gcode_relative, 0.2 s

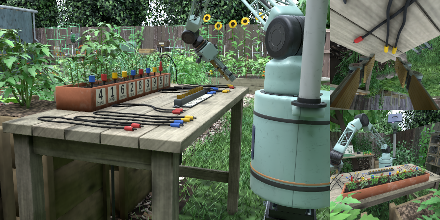R 383 -802 62, -59 -39 -71, 55 -84 0, 58. Camera 20 1204 228, 35 -92 -18, -93 -36 1

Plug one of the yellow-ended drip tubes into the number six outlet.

G91 G1 X5.4 Y4.6 Z-8.6 A0.0 B0.0 C0.9 S18.2
